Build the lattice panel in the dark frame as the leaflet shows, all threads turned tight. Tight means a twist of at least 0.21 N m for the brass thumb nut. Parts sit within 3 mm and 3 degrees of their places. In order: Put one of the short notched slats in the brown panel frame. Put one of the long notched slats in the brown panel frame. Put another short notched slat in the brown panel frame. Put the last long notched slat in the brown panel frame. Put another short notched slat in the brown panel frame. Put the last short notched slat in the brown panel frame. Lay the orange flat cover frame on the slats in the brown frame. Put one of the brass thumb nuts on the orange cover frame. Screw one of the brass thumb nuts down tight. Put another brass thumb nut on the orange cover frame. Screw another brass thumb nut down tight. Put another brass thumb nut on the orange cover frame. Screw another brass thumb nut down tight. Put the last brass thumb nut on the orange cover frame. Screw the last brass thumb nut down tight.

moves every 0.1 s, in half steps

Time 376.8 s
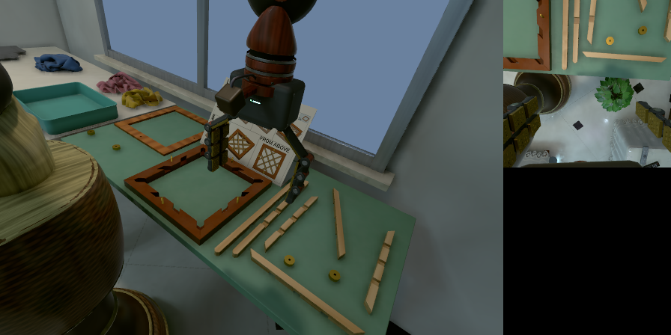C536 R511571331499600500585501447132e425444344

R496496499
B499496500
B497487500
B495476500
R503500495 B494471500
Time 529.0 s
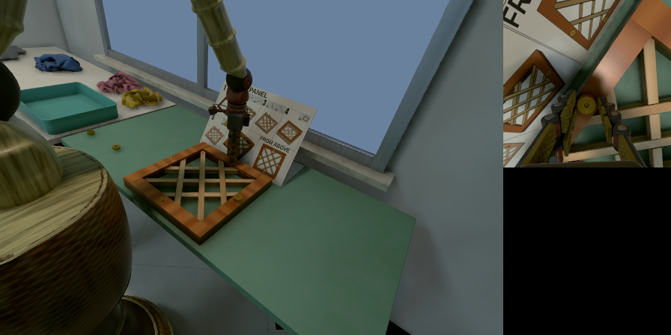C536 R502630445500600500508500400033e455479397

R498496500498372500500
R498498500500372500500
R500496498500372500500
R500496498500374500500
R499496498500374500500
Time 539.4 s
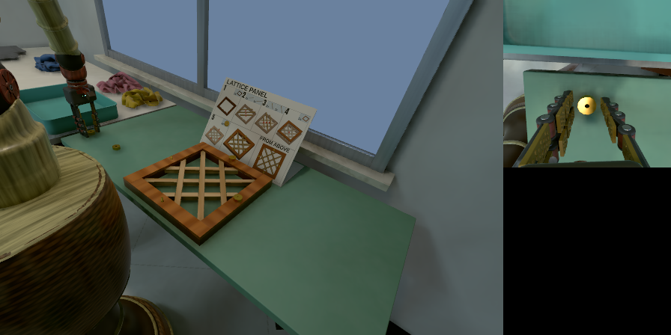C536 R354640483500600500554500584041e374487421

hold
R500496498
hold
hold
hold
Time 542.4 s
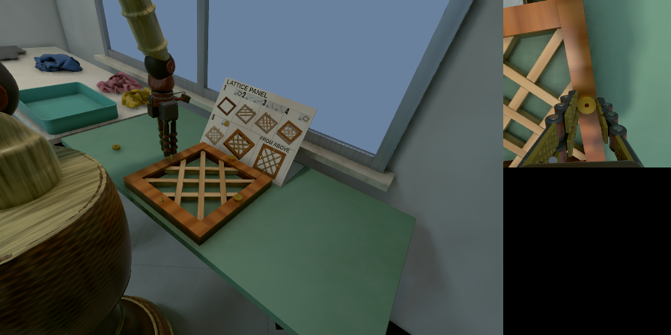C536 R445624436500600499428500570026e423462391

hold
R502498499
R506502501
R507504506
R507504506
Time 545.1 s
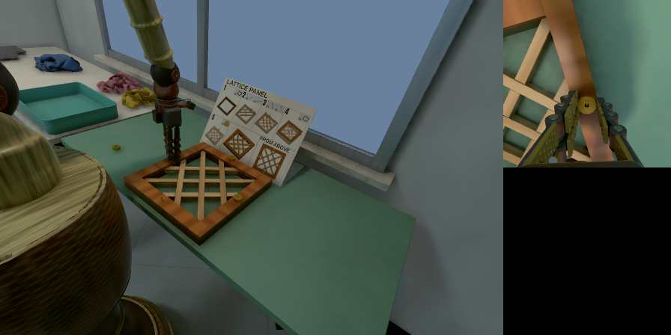C536 R447630439500600500445500584026e426467396

R500496498500626500500
R500496498500626500500
R500496498502626500500
R500496498502628500500
R500496498500628500500
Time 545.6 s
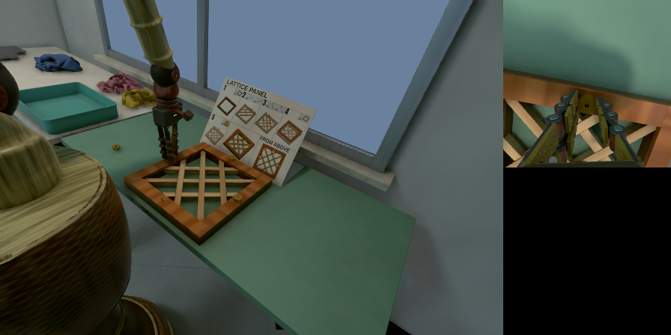C536 R448630439500600500551500586026e426467396

R500496498500628500500
R500496498502628500500
R500496498502628500500
R500496498502628500500
R500496498500628500500
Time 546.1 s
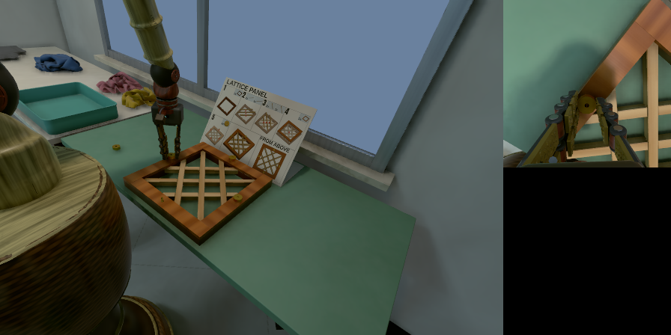C536 R447630438500600499600500492026e426467396

R500496498502628500500
R500496498502628500500
R500496498502628500500
R500496498500628500500
R500496498500628500500
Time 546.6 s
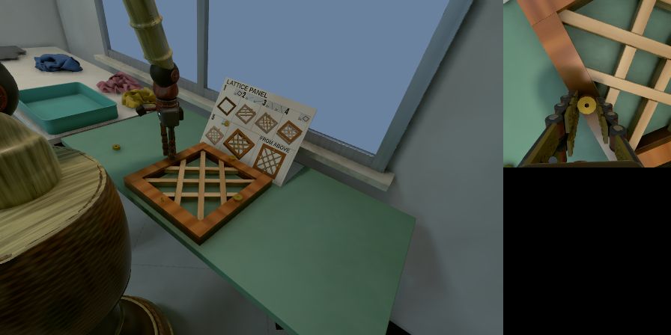C536 R447630439500600499535500406026e426467396

R500496498500628500500
R500496498500628500500
R500496498500628500500
R500496498500628500500
R500496498500628500500
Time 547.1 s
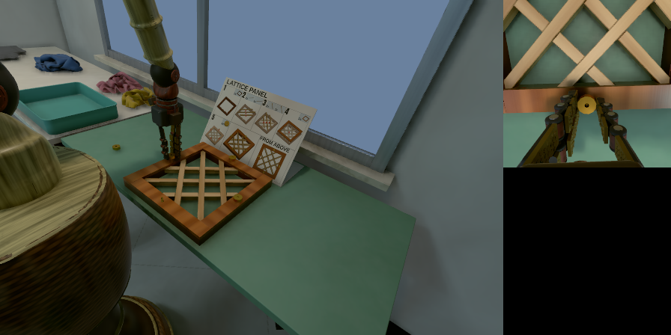C536 R447630439500600500431499428026e426467396

R500496498500626500500
R500496498500620500510
R500496498500584500507
R500496498500542500500
R500496498500514500500
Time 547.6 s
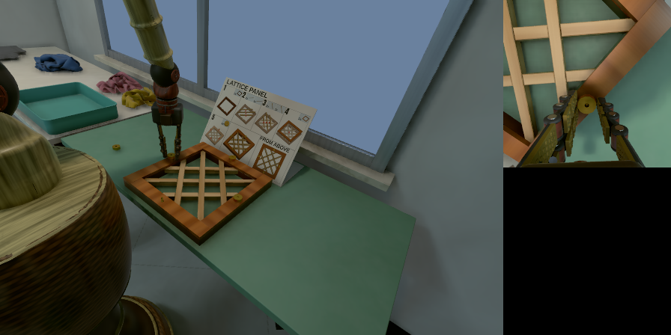C536 R447630439500600500400500492032e426467396

hold
hold
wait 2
R501496496500450500500
R501496494500400500500
R501496496500374500500
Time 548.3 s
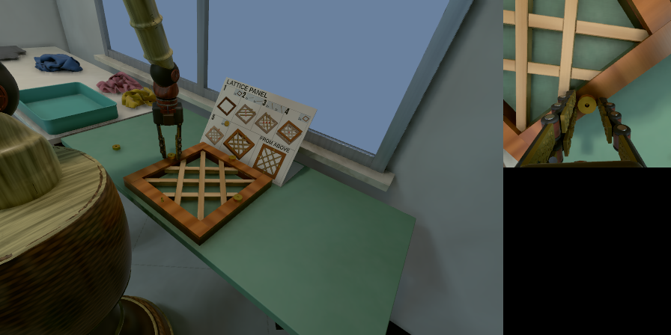C536 R447630439500600500408500461033e426467396

R501498496500372500500
R500498498500372500500
R500498498500372500500
R500496498500372500500
R501496496500372500500
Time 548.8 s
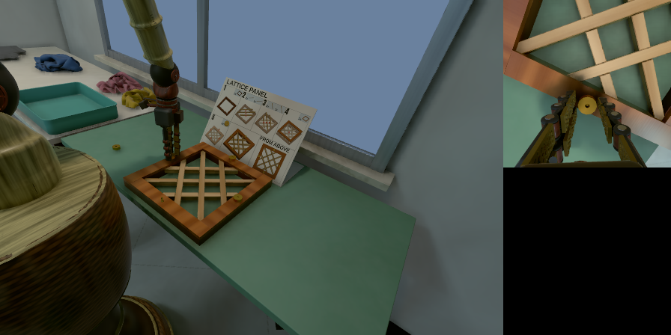C536 R447630439500600500496500400033e426467396

R501496496500372500500
R500498498500372500500
R500498498500372500500
R500498498500374500500
R500496498500374500500
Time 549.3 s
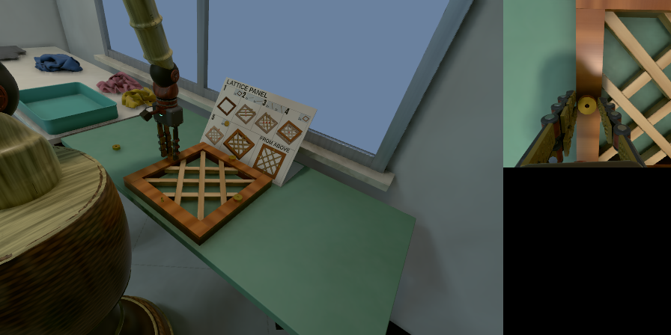C536 R447630439500600500588500453033e426467396

R500496498500372500500
R501496496500372500500
R501498496500372500500
R500498498500372500500
R500498498500372500500
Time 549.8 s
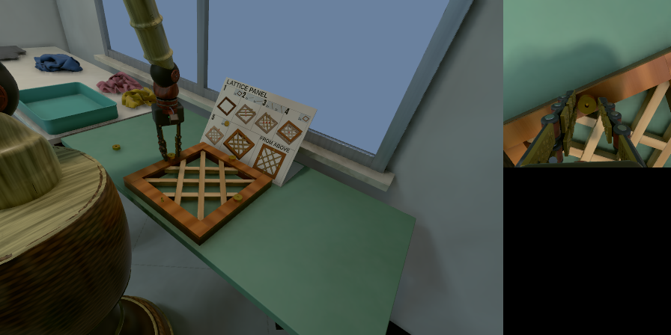C536 R447630439500600500581500559033e427467396

R500496498500372500500
R500496498500378500500
R500496498500406500500
R500496498500436500500
R501496496500454500500
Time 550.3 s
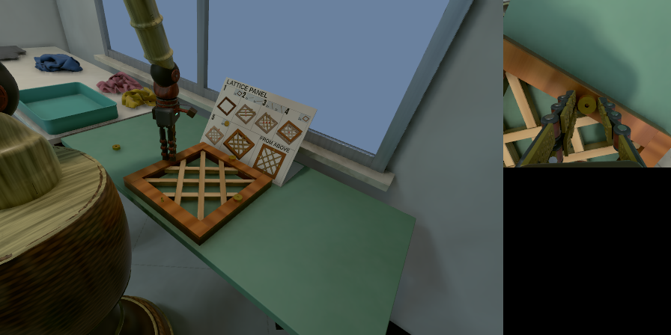C536 R447630439500600499503501600033e427467396

R501498496502458500500
R499498496502458500500
R499498498500454500500
R500496498500426500500
R500496498500402500487
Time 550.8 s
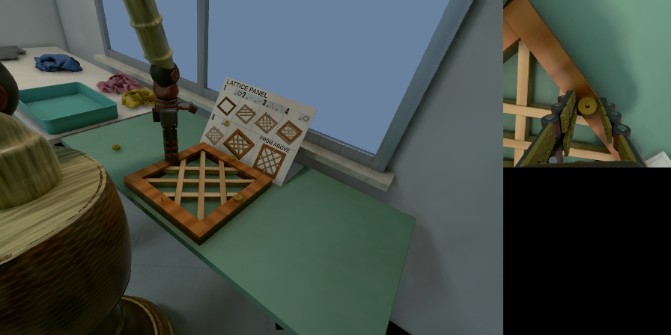C536 R447630439500600499459500591033e427467396

R500496498500420500500
R500498498500458500500
hold
R500496498502506500500
R500496498500550500500
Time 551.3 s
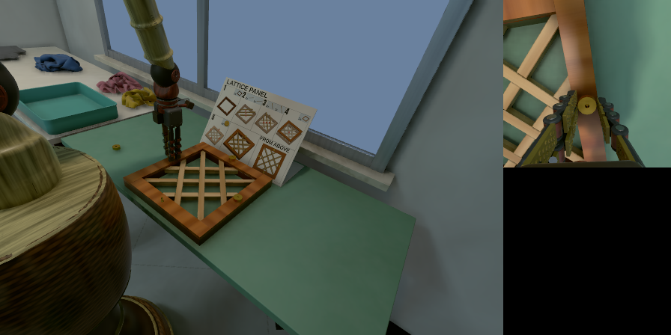C536 R447630439500600500429500571027e427467396

R501496496500596500500
R501496496500622500500
R501496496500628500500
R501496496500628500490
R501496496500628500500
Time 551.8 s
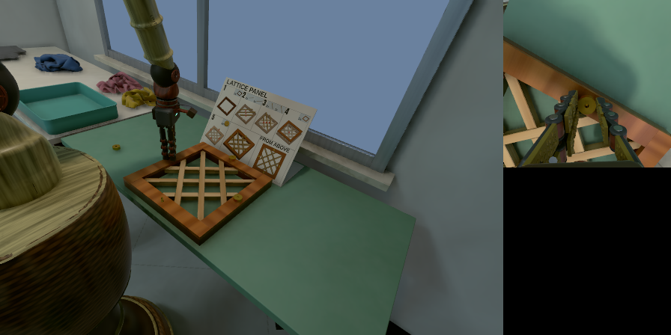C536 R447630439500600500520500598027e427467396

R501496496500628500500
R501496496500628500500
R501496496500628500500
R500496498500628500500
R500496498500628500500
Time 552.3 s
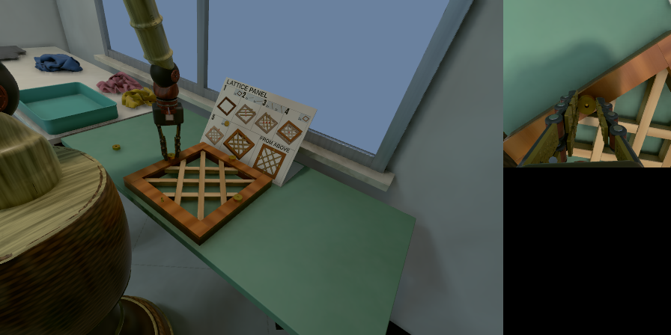C536 R447630439500600500597500525026e427467396

R500496498500626500500
R500496498500626500500
R500496498502628500500
R500496498502628500500
R500496498500628500500
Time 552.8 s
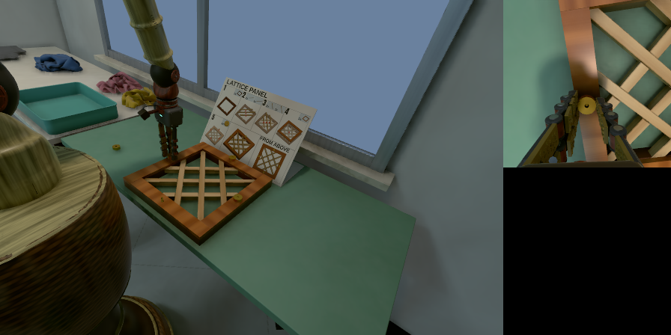C536 R447630439500600500565500424026e427467396

R500496498500628500500
R500494498502628500500
R500494498502628500500
R500494498500628500500
R500494498500628500500
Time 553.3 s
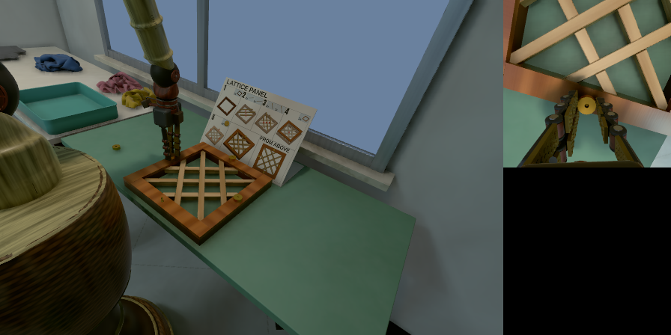C536 R447630439500600499459499409026e427467396

R500494498500628500500
R500494498500628500500
R502494499500620500510
R502494499500584500507
R500494498500542500500
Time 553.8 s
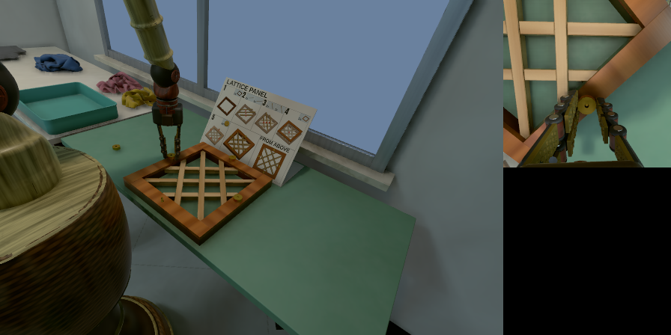C536 R447630439499600500401499486026e427467396

R501494496500514498500
R501496496
R499498496500500500500
R500498498
hold
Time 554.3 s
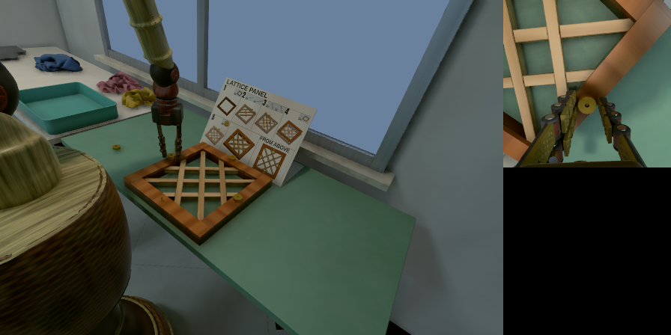C536 R447630439500600500400500493033e426467396

hold
hold
R499498496500450500500
R499498498500400500500
R500498498500374500500
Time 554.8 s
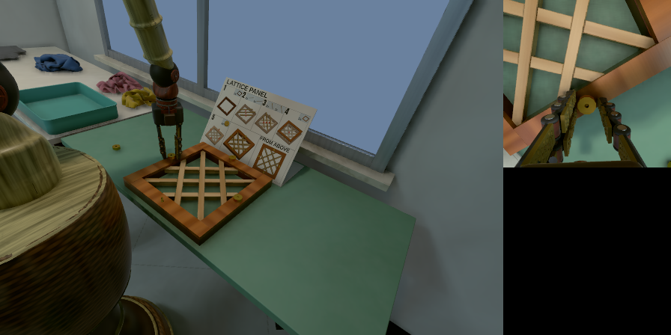C536 R447630439500600500413500451033e426467396

R500496498500372500500
R501496496500372500500
R501496496500372500500
R500498498500372500500
R500498498500372500500
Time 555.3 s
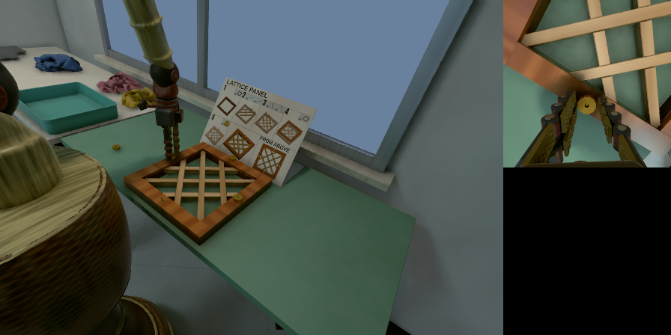C536 R447630439500600500507500400033e426467396

R500496498500372500500
R500496498500372500500
R500496498500374500500
R501498496500374500500
R501498496500372500500
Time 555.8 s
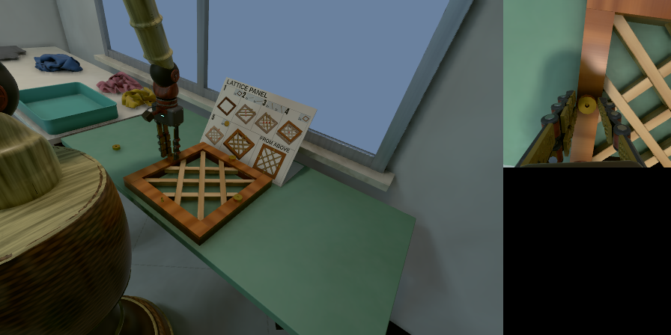C536 R447630439500600500593500462033e427467396

R500498498500372500500
R500496498500372500500
R500496498500372500500
R500496498500372500500
R500498498500372500500
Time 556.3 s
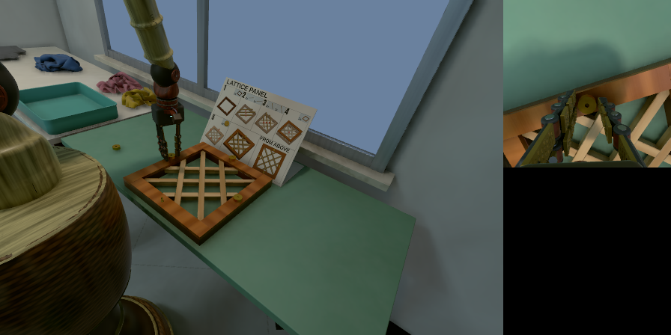C536 R447630439500600499574501568033e427467396

R500498498500372500500
R501496496500372500500
R501496496500372500500
R500496498502374500500
R500498498502374500500
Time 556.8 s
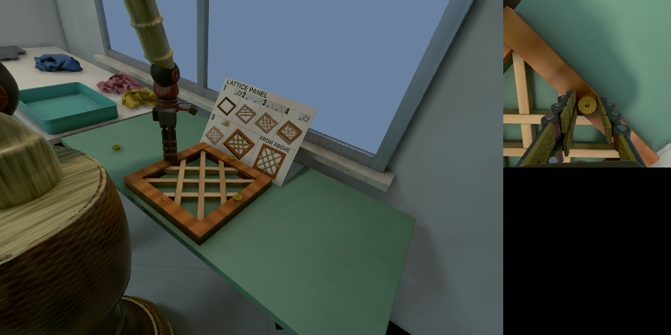C536 R447630439499600500471500596033e427467396

R500498498500380500487
R500496498500416498500
R499496498500458500500
R499496496500486500500
R501498496500504500500
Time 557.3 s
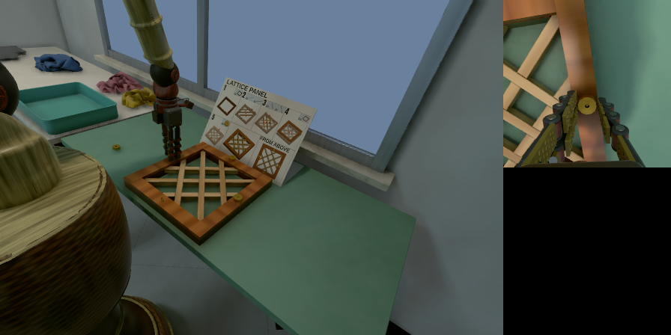C536 R447630439500600499428500569028e426467396

R502498499502550500500
R500498498502596500500
R500498498500622500500
R500496498500628500500
R501496496500630500490
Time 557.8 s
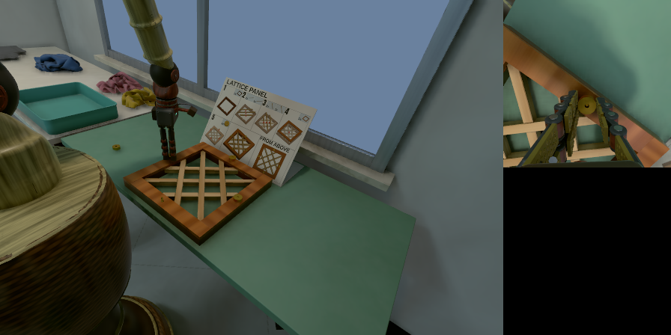C536 R447630439500600500508500600027e426467396

R501496496500628500500
R501496496500628500500
R501496496500628500500
R501496496500628500500
R501496496500628500500
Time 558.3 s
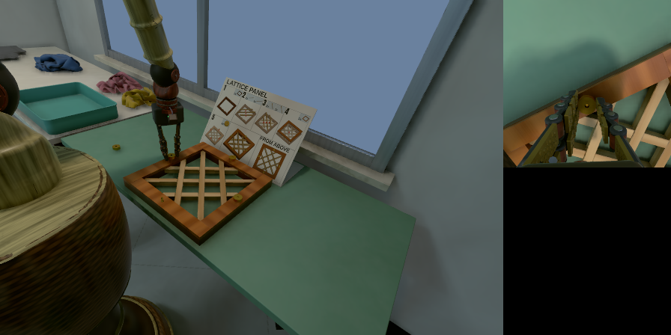C536 R447630439500600499593500536026e426467396

R501496496502628500500
R501496496502628500500
R501496496500628500500
R501496496500628500500
R501496496500628500500
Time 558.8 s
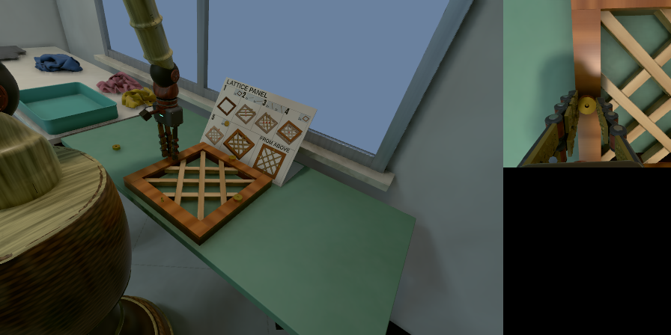C536 R447630439500600500572500431026e426467396

R501496496500628500500
R500496498500628500500
R500496498500628500500
R500496498502628500500
R500496498502628500500
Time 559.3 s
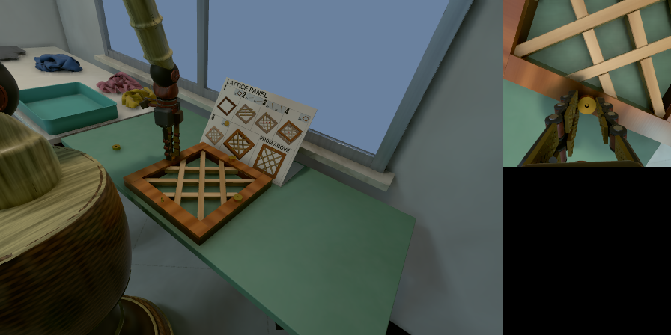C536 R447630439500600500469500405026e426467396

R500496498502628500500
R500496498500628500500
R500496498500628500500
R500496498500620500510
R500496498502584500507
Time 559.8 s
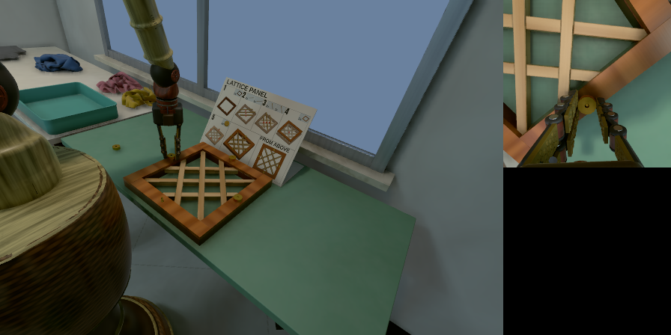C536 R447630439500600499402500482026e427467396

R500496498502542500500
R500496498500514500500
hold
hold
hold
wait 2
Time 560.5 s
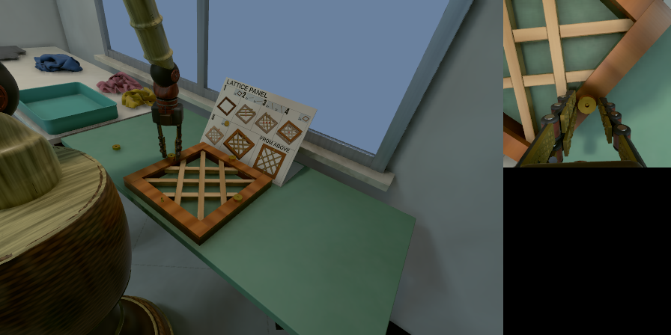C536 R447630439500600500400500493034e426467396

R500496498500450500500
R500496498500400500500
R500496498500374500500
R501498496500372500500
R501498496500372500500
